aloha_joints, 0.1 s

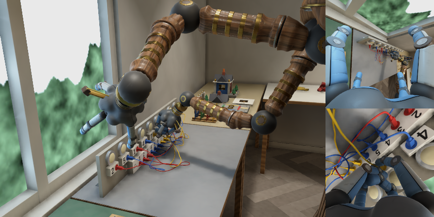R joints -50 30 66 90 -14 -65 -21, 838 -194 113, 63 1 -78, 78 0 63, 0, tips 0 18 152, 10 -14 171, 0 -24 110, -10 -14 171. L joints -5 103 112 104 -61 -114 58, 702 455 440, 61 -61 -51, 56 -13 82, 195, tips 0 110 179, 110 0 179, 0 -110 179, -110 0 179. Torso joints 423. Base. Camera 186 1276 747, 37 -88 -29, -93 -38 -3
[-0.083, 1.797, 1.948, 1.816, -1.066, -1.982, 1.004, 1.00, 0.000, 0.110, 0.179, 0.110, 0.000, 0.179, 0.000, -0.110, 0.179, -0.110, 0.000, 0.179, -0.872, 0.530, 1.153, 1.574, -0.253, -1.138, -0.365, 0.00, 0.000, 0.018, 0.152, 0.010, -0.014, 0.171, 0.000, -0.024, 0.110, -0.010, -0.014, 0.171, 0.423, 0.000, 0.000, 0.000]

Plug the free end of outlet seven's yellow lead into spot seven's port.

[-0.083, 1.795, 1.950, 1.809, -1.063, -1.976, 1.009, 1.00, 0.000, 0.110, 0.179, 0.110, 0.000, 0.179, 0.000, -0.110, 0.179, -0.110, 0.000, 0.179, -0.842, 0.552, 1.140, 1.529, -0.258, -1.098, -0.375, 0.00, 0.000, 0.022, 0.149, -0.007, 0.001, 0.161, 0.000, -0.026, 0.114, 0.006, 0.000, 0.162, 0.423, 0.000, 0.000, 0.000]
